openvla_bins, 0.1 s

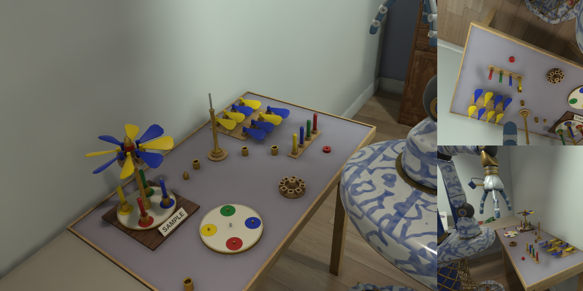R 452 -275 951, 10 80 59, -71 47 -52, 142, tips 0 -82 147, 71 41 147, -71 41 147. Base. Camera 761, -10 -80 -59

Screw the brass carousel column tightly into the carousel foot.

113 130 132 128 126 127 239 128 132 128 124 126 128 132 126 128 128 128 128
